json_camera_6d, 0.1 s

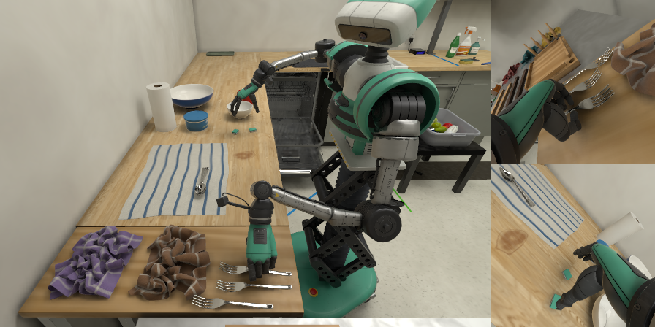R 1 -249 1262, 2 82 57, -97 16 -20, 96, tips 15 -12 123, 21 106 124, 4 106 125, -13 107 122, -28 104 102. L 19 291 706, -4 85 52, -1 -52 85, 5, tips 18 -32 106, 18 -62 108, 6 -44 74, -10 -40 66, -22 -40 59. Base. Camera 1557, -1 -82 -57
{"right": {"position": [0.001, -0.249, 1.262], "rotation": [0.253, 0.549, -0.797, -0.967, 0.157, -0.200], "gripper": 0.096, "thumb": [0.015, -0.012, 0.123], "index": [0.021, 0.106, 0.124], "middle": [0.004, 0.106, 0.125], "ring": [-0.013, 0.107, 0.122], "little": [-0.028, 0.104, 0.102]}, "left": {"position": [0.019, 0.291, 0.706], "rotation": [-0.999, -0.025, -0.027, -0.010, -0.524, 0.852], "gripper": 0.005, "thumb": [0.018, -0.032, 0.106], "index": [0.018, -0.062, 0.108], "middle": [0.006, -0.044, 0.074], "ring": [-0.010, -0.040, 0.066], "little": [-0.022, -0.040, 0.059]}, "base": [0.000, 0.000, 0.000]}

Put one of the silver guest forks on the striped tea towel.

{"right": {"position": [0.001, -0.249, 1.262], "rotation": [0.253, 0.549, -0.797, -0.967, 0.157, -0.200], "gripper": 0.096, "thumb": [0.015, -0.012, 0.123], "index": [0.021, 0.106, 0.124], "middle": [0.004, 0.106, 0.125], "ring": [-0.013, 0.107, 0.122], "little": [-0.028, 0.104, 0.102]}, "left": {"position": [0.017, 0.292, 0.708], "rotation": [-0.998, -0.035, 0.042, 0.054, -0.529, 0.847], "gripper": 0.005, "thumb": [0.018, -0.033, 0.106], "index": [0.018, -0.061, 0.108], "middle": [0.007, -0.043, 0.074], "ring": [-0.010, -0.040, 0.066], "little": [-0.021, -0.040, 0.059]}, "base": [0.000, 0.000, 0.000]}
